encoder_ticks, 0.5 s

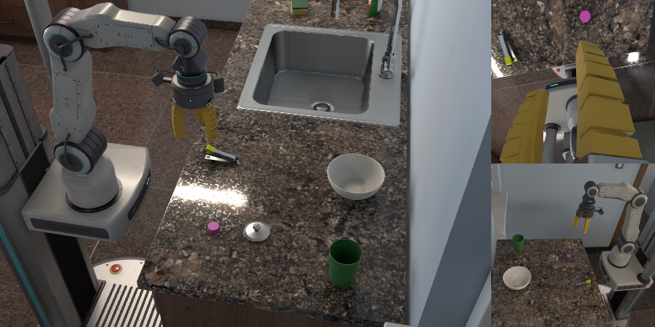R joints 3 4 88 89 -7, 380 -16 287, -1 0 -100, 7 -100 0, 60. Torso joints 483. Camera 710 -963 1132, -16 70 -69, 98 20 -2
2082,2093,3046,3058,1969,60,483

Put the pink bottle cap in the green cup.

2126,2144,3259,2789,1821,50,483
